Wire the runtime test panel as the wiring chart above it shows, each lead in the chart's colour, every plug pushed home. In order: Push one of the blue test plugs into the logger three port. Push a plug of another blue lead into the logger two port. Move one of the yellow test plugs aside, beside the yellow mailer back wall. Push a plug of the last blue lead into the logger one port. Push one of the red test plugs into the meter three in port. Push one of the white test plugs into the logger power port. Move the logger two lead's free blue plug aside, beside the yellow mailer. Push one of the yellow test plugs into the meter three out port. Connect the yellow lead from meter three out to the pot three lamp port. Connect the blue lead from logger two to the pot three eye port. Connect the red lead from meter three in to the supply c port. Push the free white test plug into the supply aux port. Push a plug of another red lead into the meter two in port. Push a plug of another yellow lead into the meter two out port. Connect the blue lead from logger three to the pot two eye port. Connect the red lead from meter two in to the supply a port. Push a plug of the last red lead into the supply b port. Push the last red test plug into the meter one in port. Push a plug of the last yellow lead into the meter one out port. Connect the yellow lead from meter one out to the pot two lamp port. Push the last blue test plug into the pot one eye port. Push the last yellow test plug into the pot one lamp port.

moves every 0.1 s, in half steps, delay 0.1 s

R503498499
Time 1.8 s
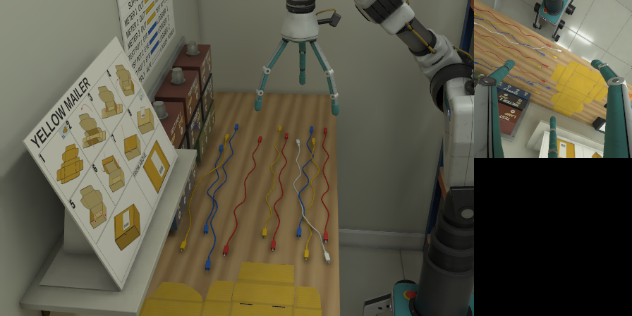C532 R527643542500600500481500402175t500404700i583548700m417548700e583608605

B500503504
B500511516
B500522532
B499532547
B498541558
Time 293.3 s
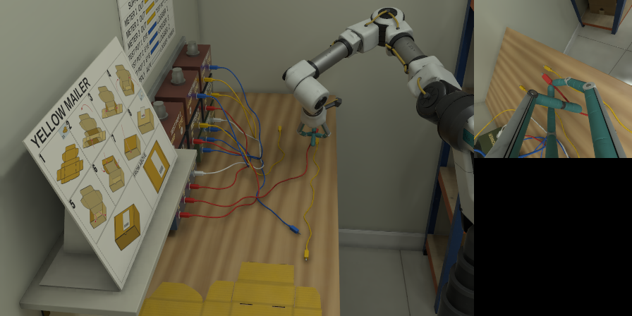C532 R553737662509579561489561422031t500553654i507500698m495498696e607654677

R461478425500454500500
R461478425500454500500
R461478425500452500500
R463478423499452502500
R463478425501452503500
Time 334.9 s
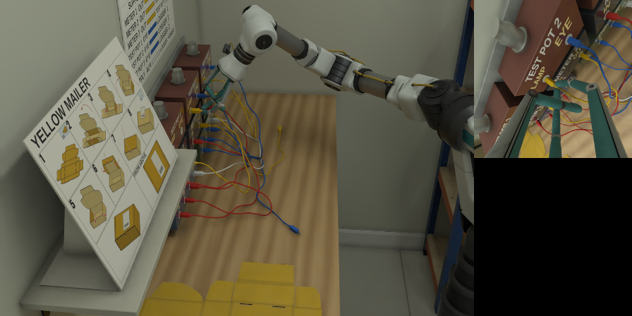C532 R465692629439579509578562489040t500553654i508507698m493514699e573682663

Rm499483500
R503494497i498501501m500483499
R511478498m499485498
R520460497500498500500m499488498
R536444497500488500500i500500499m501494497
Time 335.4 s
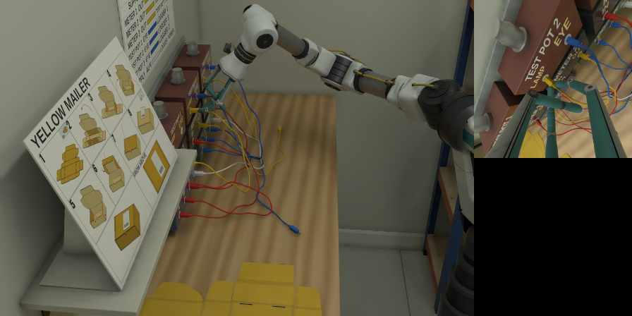C532 R466689629439579509578561489038t500553654i507508699m489493699e573681663

R541448494500480500500i502499500m501508500
R532464495i502498500m501512501
Ri502498501m500510502
hold
Ri501499500
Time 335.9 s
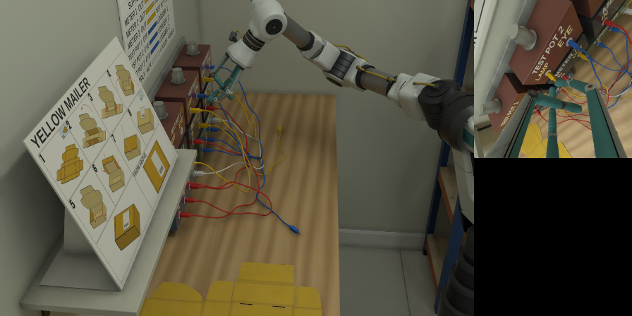C532 R471683628439579503579561496037t500553654i509506700m491505699e575679665

hold
R512492496500494500500
R524488494500484500500
R537484493500478500500
R543482493500474500500
R548490487500468500500
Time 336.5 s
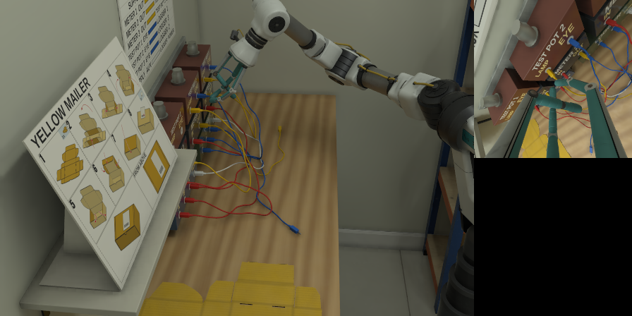C532 R476681627439579497579561505037t500553654i509505699m491505699e580677668

R552502482500460500500
R558516478500454500500
R560524474500452500500
R556530472500452500500
R552534471498452499500
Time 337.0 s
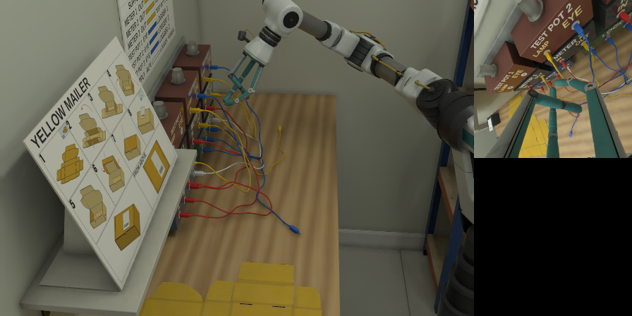C532 R486684623442579481574561527037t500553654i509505699m491505699e600665676

R547538473497452501500
R544544474496452500500
R542546474498452499500
R539548472498452499500
R536550469500452500500
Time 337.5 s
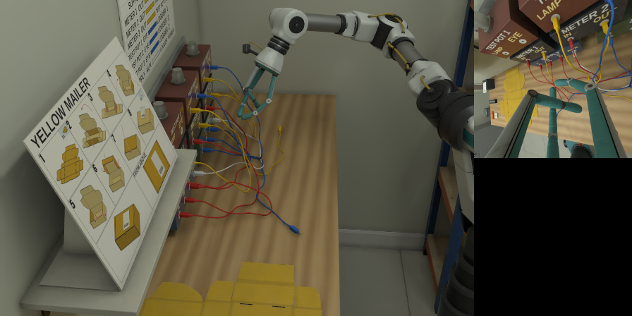C532 R497695615453579460559561552037t500553654i509505699m491505699e611656678

R531552469500452500500
R528554468500452500500
R521556468498450499500
R518558466498452499500
R516558465500452500500
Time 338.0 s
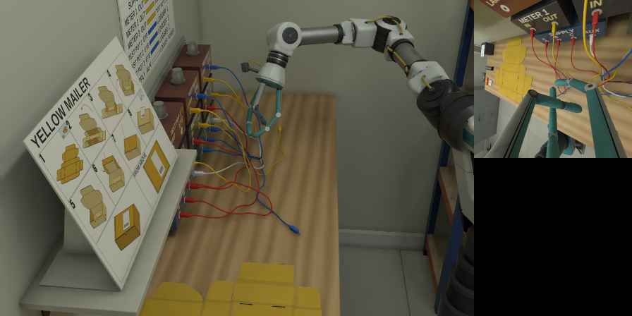C532 R503705609468579447540562568037t500553654i509505699m491505699e608660678

R514558465500452500500
R516558465500452500500
R516558465500452500500
R518558464500452500500
R521558463500452500500
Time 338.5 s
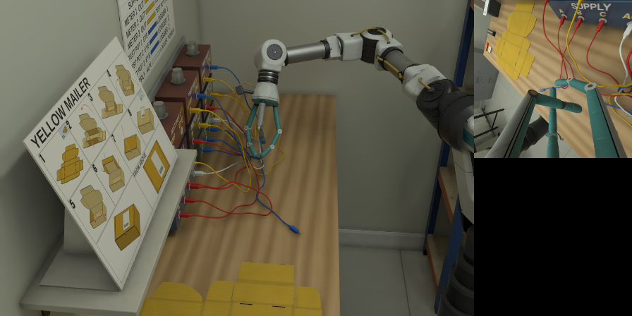C532 R508720600491579439512562578037t500553654i509505699m491505699e598669676

R521558463500452500500
R523554464502452501500
R525552463502452501500
R529552464502454501500
R532552463500454500500
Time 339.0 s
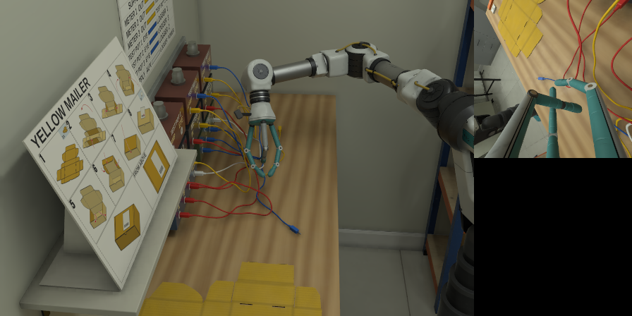C532 R513731594510579439487562578037t500553654i509505699m491505699e587680672

R532552463500456500500
R532550463500462500500
R526540472500474500500
R518524481500484500500
R510510491
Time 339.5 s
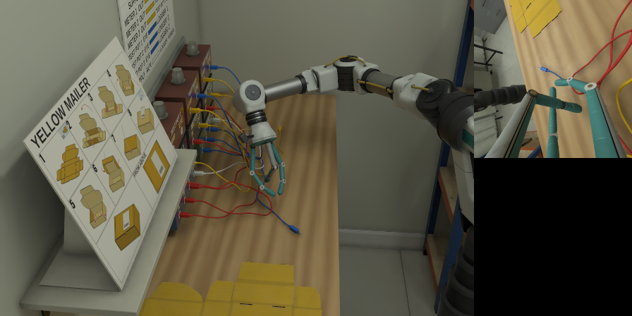C532 R520742587526579444466562571037t500553654i509505699m491505699e581687668

hold
hold
hold
R512516468502494501500
R523534436502490501500e477522482
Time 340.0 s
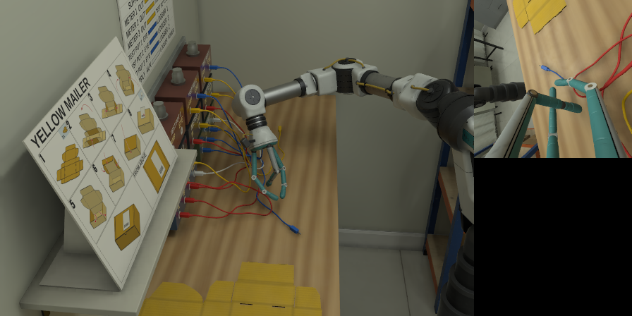C532 R521744585528579445464561570037t500553654i509505699m491505699e580687667

R532550412501484498500e466536472
R531554409500486500500e465536469
R526552433500490500500
R516548459
R508534484500498500500
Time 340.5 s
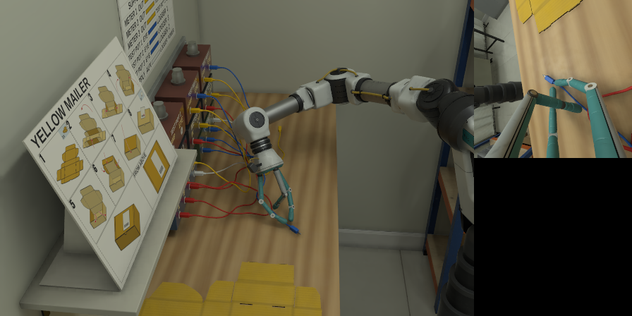C532 R526755570533579448459561567037t500553654i509505699m491505699e574694662

R504518495
Rm500501500
Ri501503502m500504501
R503504497i501505503m499506502
Ri502508503m499508502
Ri503510503m499510503
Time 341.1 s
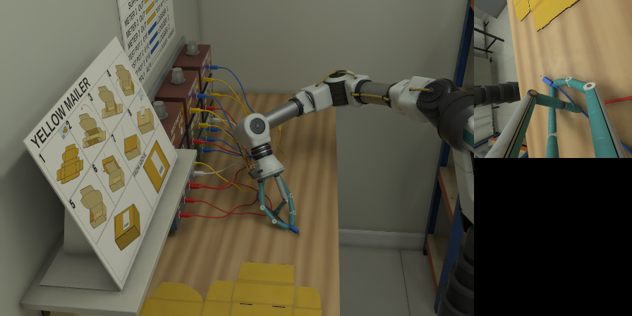C532 R526756570533579448458562567036t500553654i508504699m490504699e574695661

Ri504511503m499512503
Ri483495493m520495492
Ri482494492m520494492
Rm518494493
Ri484499495m515499495
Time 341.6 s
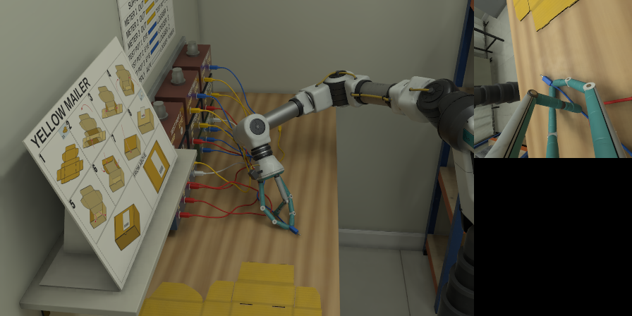C532 R526756570533579448458562567032t500553654i507501698m494501698e574695661

Ri485501496
hold
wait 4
R503478499
R503456499500502500500
R502432501500514500500
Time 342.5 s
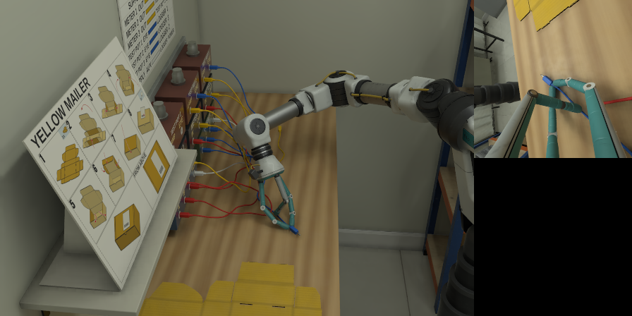C532 R526754570533579448459562567033t500553654i507503699m494503698e574694662

R503422503500526500500
R499422508500540500500
R493428512500546500500
R485434516500548500500
R480438518500548500500
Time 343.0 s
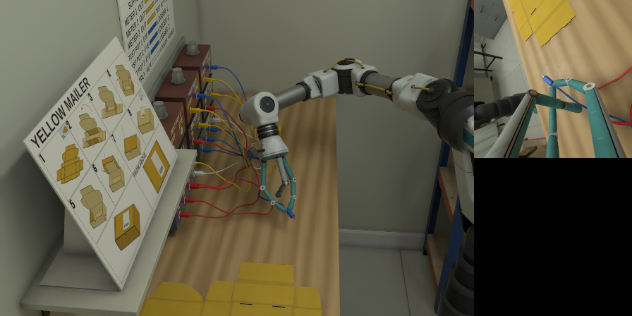C532 R523738572516579441480561577033t500553654i507503699m494503698e582685668

R475440520500550500500
R472442521500550500500
R472442523499550502500
R470444523499550502500
R470444523499550502500
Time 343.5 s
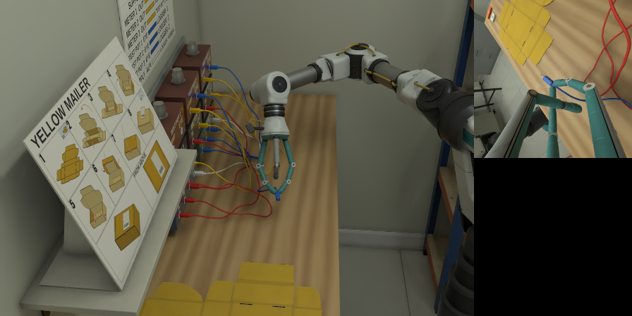C532 R516727577495579439506561579033t500553654i507503699m494503698e591675674

R470444521500550500500
R470444521500550500500
R473444520500550500500
R473444520500550500500
R471442519499550502500
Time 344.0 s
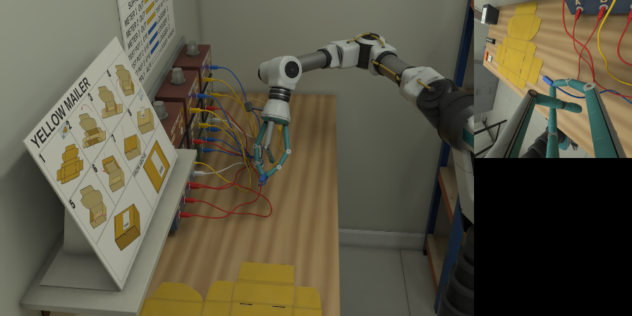C532 R508716582474579445534561572033t500553654i507503699m494503698e597669676

R471444519499548502500
R469444518500548500500
R469442518500550500500
R467444517502550501500
R467444517502550501500
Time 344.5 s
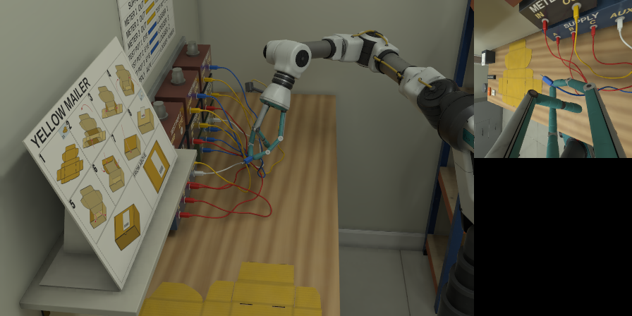C532 R500705587456579457557561555033t500553654i507503699m494503698e596669675

R467444517502550501500
R466444517500550500500
R464446516500552500500
R462446515500552500500e434520470
R460448514502550501500
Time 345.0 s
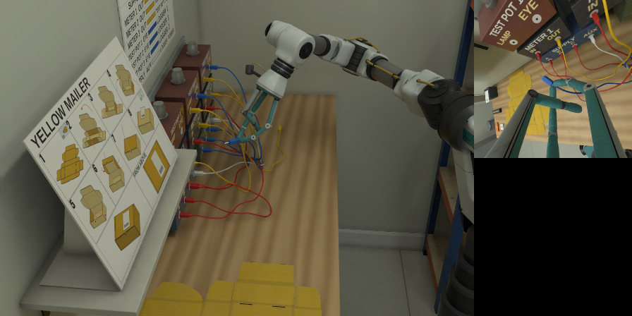C532 R491694592444579476573561531033t500553654i507503699m494503698e584675670

R456454515502550501500
R451460515502550501500
R446474513502550501500
R443488510501550503500
R442504505501544503500
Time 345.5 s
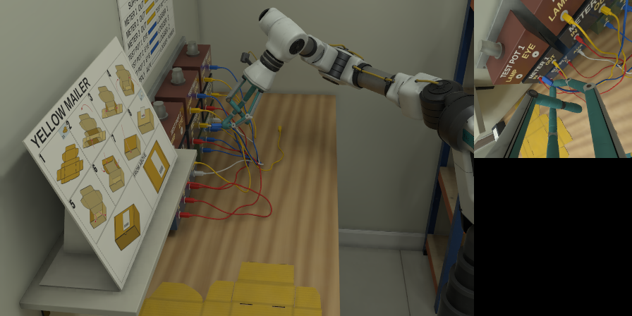C532 R480687597439579497579561504033t500553654i507503699m494503698e568676660

R443514503501538503500
R459514501502526501500
R476508501
R491502501
hold
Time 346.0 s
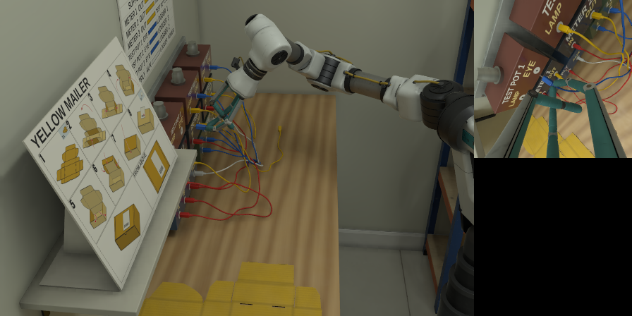C532 R471690599439579509578561490033t500553654i507503699m494503698e561678654

hold
hold
hold
R487504499499500502500
R473512502
R467516502
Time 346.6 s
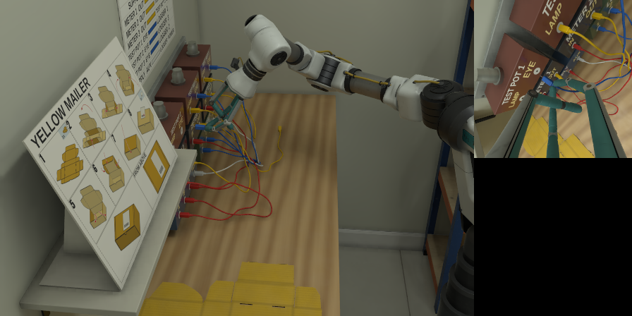C532 R470691599439579509578562490033t500553654i507503699m494503698e560678654

R472512500
R482508497
R484504496
R484498496
R486492497
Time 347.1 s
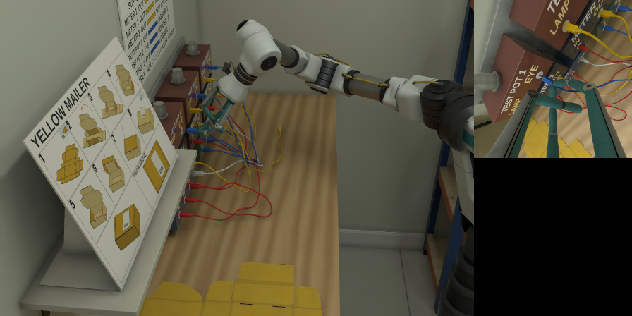C532 R464694599439579509578562490033t500553654i507504699m494504698e559679652

R489486496
R489484496
hold
hold
hold
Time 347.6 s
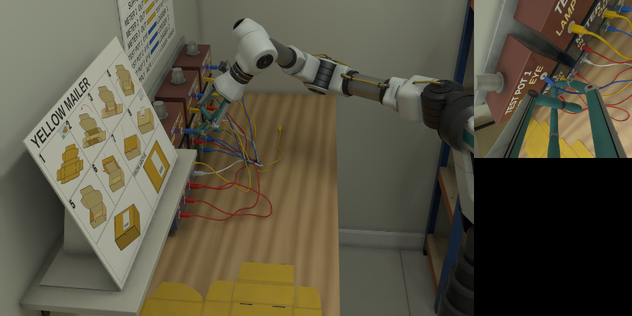C532 R462692598439579509578562490035t500553654i507507699m494506698e557679650

hold
R492492499
R485490500
R476488501
R469486503
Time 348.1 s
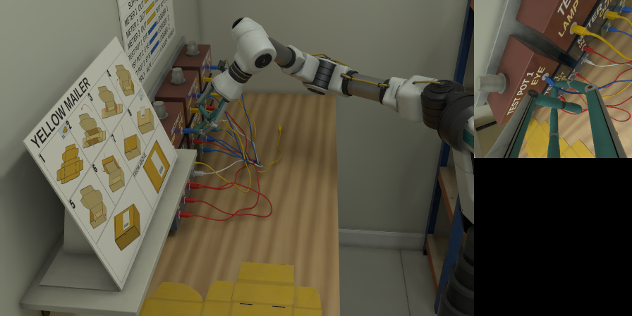C532 R461691599439579508578561490038t500553654i507510699m494509699e556678649

R466486504
R468488505499502502500
R477492504
R486498503
R504508500
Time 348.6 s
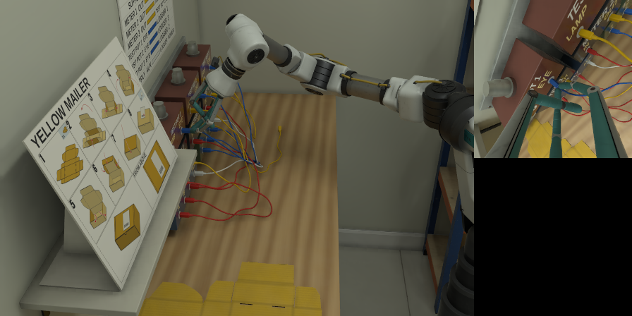C532 R458689599440580508579560489047t500553654i507517700m494517699e554678647

R520518497
R520516497i485487494
Ri485494495m514494495
R505502498i486500496m514499496
hold
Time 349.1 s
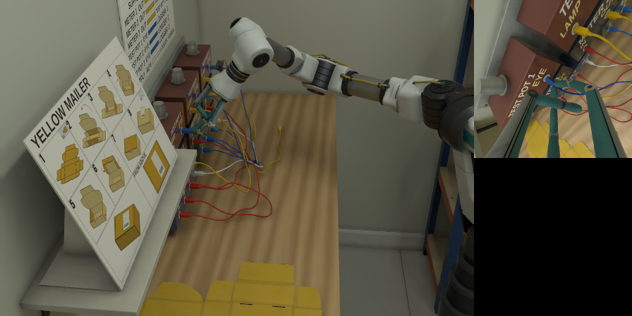C532 R461692599439579509578562489035t500553654i507507699m494506698e557679650

Ri487500496m513500496
hold
Ri500499500m497502500
Ri500499500m495503500
Ri499500500m494504500
Rm495504500
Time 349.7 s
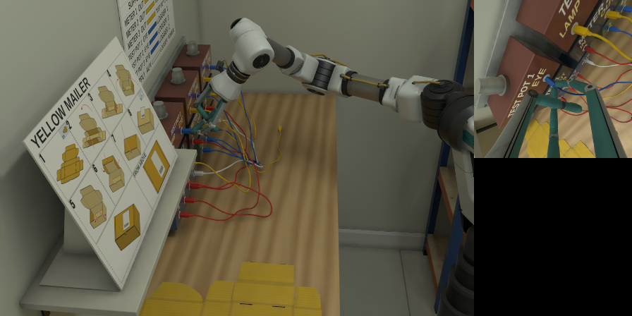C532 R461692599439579509578562489039t500553654i508507699m489510699e557679650

Ri497501500m501500500
Ri496502499m503498500
Ri495502499m504497500
Ri495502499
Ri495502499m502499500
Rm503498500
Rm505498500
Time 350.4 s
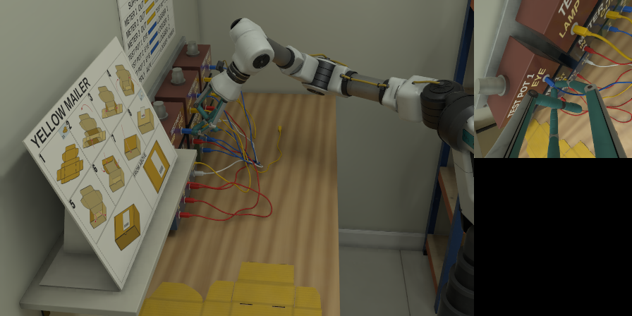C532 R461692599439579509578562489037t500553654i507508700m492508699e557679650

Ri494502499m506497499
Rm506497498
Rm506497497
R505496498i493501498m506497496
R512480496
R527458496
R555436498
R582430504i503498501m496502503
R601456527i504497501m496501503
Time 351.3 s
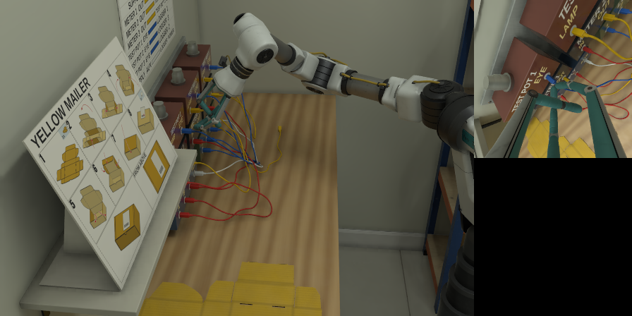C532 R468684599439579509578562489034t500553654i504509699m495505697e558676651

R595486537i504496501
R563504531i503498500m498499501
hold
R508500501
hold
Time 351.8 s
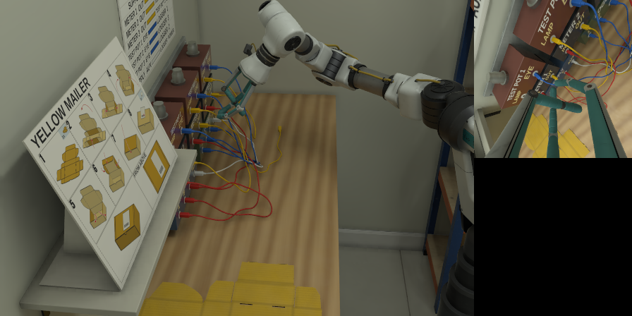C532 R480683604439578509578562489037t500553654i509505700m490506700e565675658

hold
R524508516
R543520532
R560526545
R567528550500502500500
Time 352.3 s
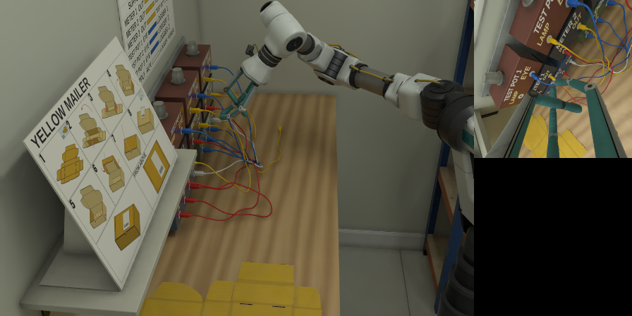C532 R484685607439579509578562489037t500553654i509505700m490506700e573675664

R567536554500512500500
R568546561500524500500
R566550567500536500500
R559552568501542498500
R548554570501546498500
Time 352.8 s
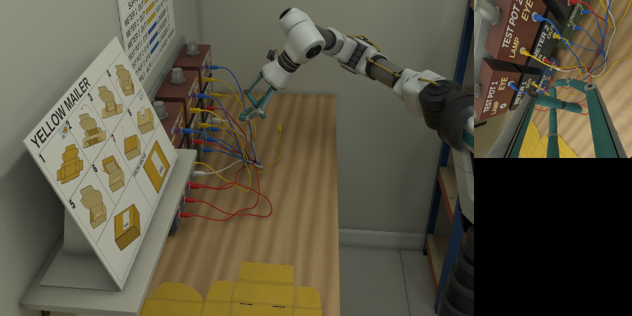C532 R497694620440578518575563478037t500553654i509505700m490506700e591670674

R540556574499548497500
R531556579500550500500
R524556580500550500500
R517556582500550500500
R516556581500548500500
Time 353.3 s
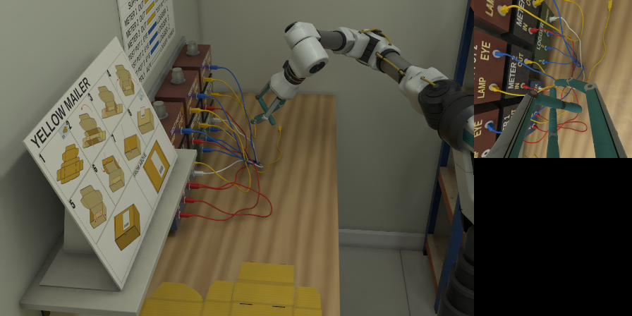C532 R505706638450579537563562453037t500553654i509505700m490506700e599667676

R515556583500548500500
R517556582501548498500
R517556582500550500500
R521556583500550500500
R526556581502550501500
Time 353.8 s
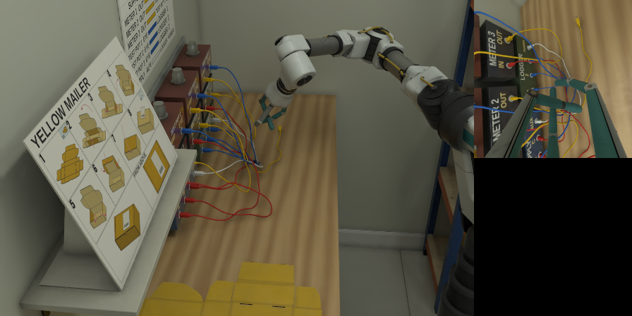C532 R509719657466579551543561434037t500553654i509505700m490506700e602666677

R530556583502548501500
R531556579500548500500
R536554578500548500500
R539552577500548500500
R540554578500548500500
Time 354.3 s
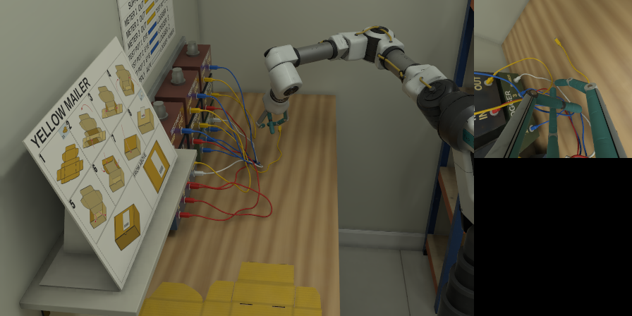C532 R516732675487579560517561423037t500553654i509505700m490506700e603665677

R539550575500544500500
R538546568500536500500
R526532549500524500500
R517518528
hold
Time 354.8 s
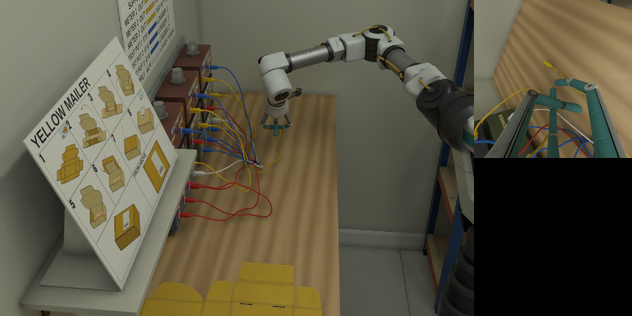C532 R524742690504579561495561421037t500553654i509505700m490506700e604665677

hold
hold
hold
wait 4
R509516527502498501500
R517534556502494501500e522490504
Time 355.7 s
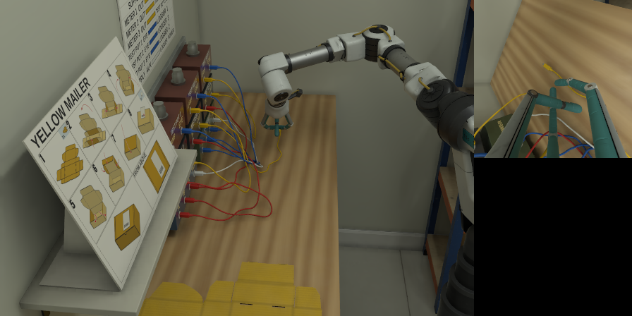C532 R525743691504579561495561421037t500553654i509505700m490506700e604664677

R524550580502492501500
R524552582500492500500
R519552561
R512548535
R506534513
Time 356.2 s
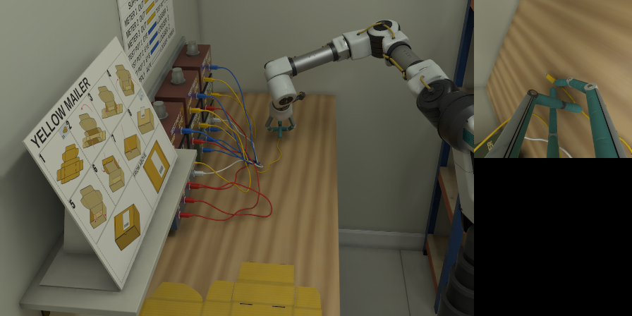C532 R528755706501579562499562421037t500553654i509505700m490506700e608662678

R504518501
R503506499m500501500
Ri501503501m499503501
Ri501505502m499506501
Ri502508502m499508502
Ri502509503m499510502
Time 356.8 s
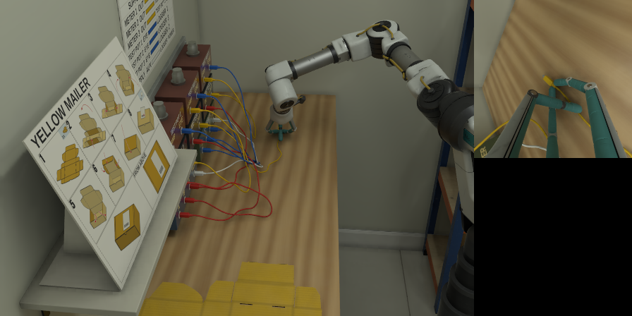C532 R528756706501578562499562422036t500553654i509504699m491504699e608662678

Ri503511503m499511503
Ri482494492m519495492
Ri481493492m520493492
Rm518494493
Ri484499495m516499495
